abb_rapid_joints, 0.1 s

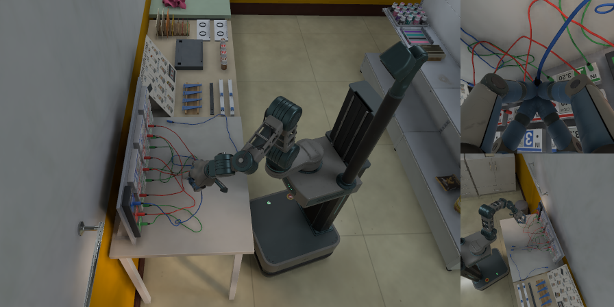R joints -10 -19 5 120 48 38 -1, 599 0 1020, 36 -47 -81, 91 0 41, 3, tips 0 -14 155, 13 0 156, 0 8 153, -9 0 153. Torso joints 579. Base. Camera 752 764 2189, -23 -57 -79, -94 33 4
MoveAbsJ [-10.0,-19.4,4.5,119.9,48.3,38.2,-1.0], vmax, fine, tool0;
g_MoveTo 2.6;
Set_thumb [0.0,-14.0,155.5];
Set_index [13.4,0.0,156.0];
Set_middle [0.0,7.6,153.3];
Set_ring [-8.9,0.0,153.5];
Set_torso [578.5];
Set_base [0.0,0.0,0.0];

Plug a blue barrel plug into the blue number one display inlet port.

MoveAbsJ [-4.5,-20.6,3.1,118.6,38.6,33.1,-11.8], vmax, fine, tool0;
g_MoveTo 0.0;
Set_thumb [0.0,11.8,137.2];
Set_index [-25.5,0.0,123.5];
Set_middle [0.0,-24.9,125.5];
Set_ring [23.8,0.0,125.7];
